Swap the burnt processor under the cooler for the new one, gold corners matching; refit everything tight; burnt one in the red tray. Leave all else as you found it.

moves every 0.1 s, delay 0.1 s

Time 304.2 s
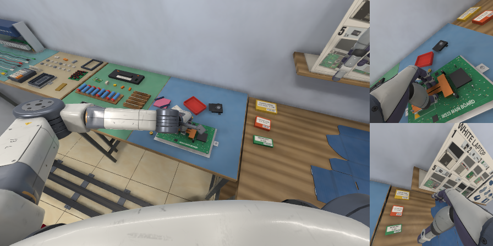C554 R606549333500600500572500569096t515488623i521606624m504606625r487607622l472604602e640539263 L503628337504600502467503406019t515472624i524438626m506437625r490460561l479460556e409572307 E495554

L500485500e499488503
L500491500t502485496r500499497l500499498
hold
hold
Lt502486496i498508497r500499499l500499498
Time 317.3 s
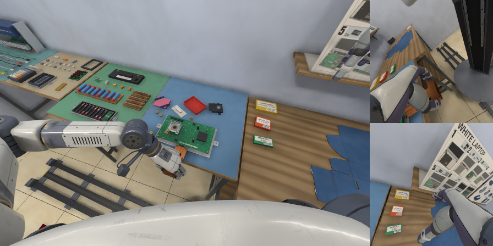C554 R606549333500600500572500569096t515488623i521606624m504606625r487607622l472604602e640539263 L488634290499600498407500536053t515487624i523418625m506418625r490457556l478458551e387572291 E495554

L503500509
L503499509
L503499508
L503500508
L503500507e504496505
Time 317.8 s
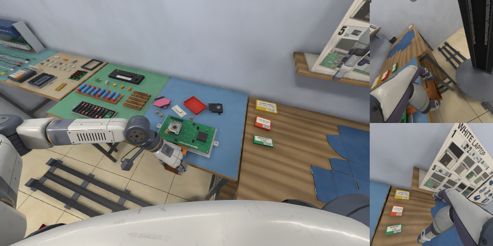C554 R606549333500600500572500569096t515488623i521606624m504606625r487607622l472604602e639539263 L489634295500600498406501535053t514486624i524418626m507418625r490457556l478458551e389572292 E495554

L503499508
L503499510
L504500512t505460488
L505500514
L505500514501500500500
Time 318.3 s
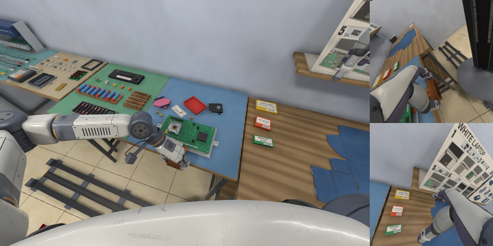C554 R606549333500600500572500569096t515488623i521606624m504606625r487607622l472604602e640539263 L491634299500600498406501535053t514486624i524418626m507418625r490457556l478458551e391571295 E495554

L505500514
L505501514502500500500
L505501514
L505501513
L505501514501500499500
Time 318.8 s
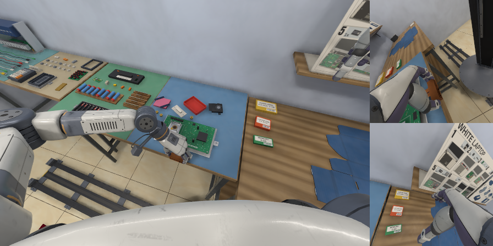C554 R606549333500600500572500569096t515488623i521606624m504606625r487607622l472604602e640539263 L494635306500600500406500535053t515487624i524418626m507418625r490457556l478458551e394572297 E495554

L505501514
L506500513
L507500510501500500500
L509500507
L511499502
